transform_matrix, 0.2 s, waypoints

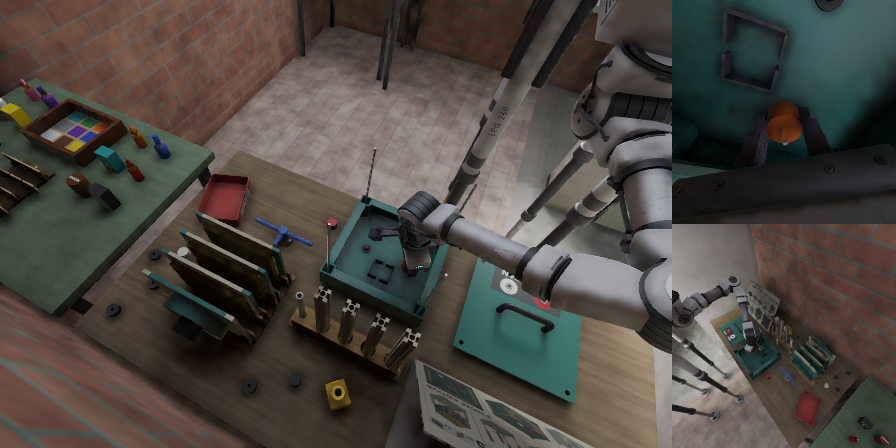R 482 -209 26, -7 12 -99, -86 -51 -1, 37. Base. Camera 889 -231 748, -50 -22 -84, -45 89 3
matrix: 0.507 -0.859 -0.067 0.482 -0.850 -0.512 0.123 -0.209 -0.140 -0.005 -0.990 0.026; gripper: 0.037
base: 0.000 0.000 0.000

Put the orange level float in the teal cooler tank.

matrix: 0.508 -0.859 -0.067 0.482 -0.850 -0.512 0.122 -0.209 -0.139 -0.005 -0.990 0.025; gripper: 0.050
